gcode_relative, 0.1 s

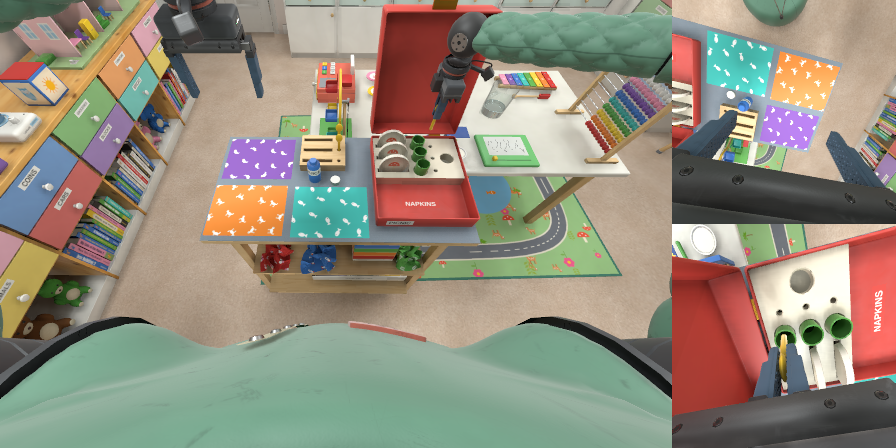R 805 -308 937, 0 0 -100, -100 1 0, 8. L 578 202 1162, 0 0 -100, 0 100 0, 110. Base. Head 0 60. Camera 130 0 1455, 49 0 -87, 0 -100 0

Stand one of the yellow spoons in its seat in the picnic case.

T1 G91 G1 X1.3 Y-6.8 Z-9.5 A0.0 B0.0 C0.0 S5.6
